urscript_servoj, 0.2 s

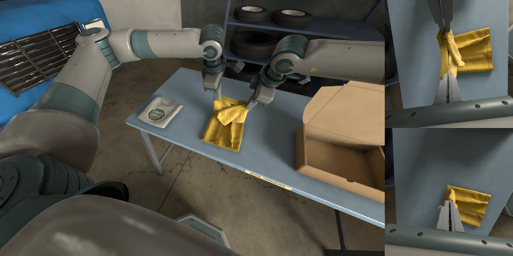R joints 103 20 -99 105 -97 72 -9, 635 9 170, 32 15 -94, -94 -7 -33, 3. L joints 94 39 -87 114 78 -83 -12, 634 146 170, 34 -10 -94, -94 -7 -33, 3. Torso joints 645. Base. Head 25 50. Camera 126 33 565, 58 27 -77, 42 -91 0
servoj([1.8061, 0.3546, -1.7299, 1.8300, -1.7004, 1.2613, -0.1524]) # right
rq_move(249) # right
servoj([1.6436, 0.6848, -1.5120, 1.9838, 1.3539, -1.4566, -0.2041]) # left
rq_move(249) # left
set_torso([0.645])
set_base([0.000, 0.000, 0.0000])
set_head([0.4378, 0.8742])

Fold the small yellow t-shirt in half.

servoj([1.8066, 0.3605, -1.7375, 1.8713, -1.7377, 1.2574, -0.1106]) # right
rq_move(251) # right
servoj([1.6382, 0.6938, -1.5163, 2.0247, 1.3217, -1.4532, -0.1717]) # left
rq_move(251) # left
